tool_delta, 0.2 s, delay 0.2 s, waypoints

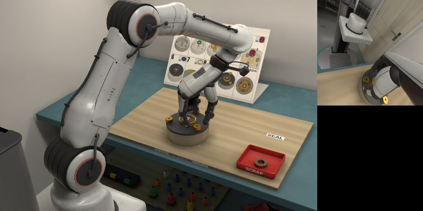R 87 678 1096, 0 100 0, -98 0 -19, 22, tips 22 37 176, 22 98 178, 9 62 100, -14 57 89, -30 55 82. Base. Camera 776, -3 49 87, 100 6 0

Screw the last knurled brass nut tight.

R500501497500500465501t500500500i500500500m500500503r500500503l500501502 B500500500
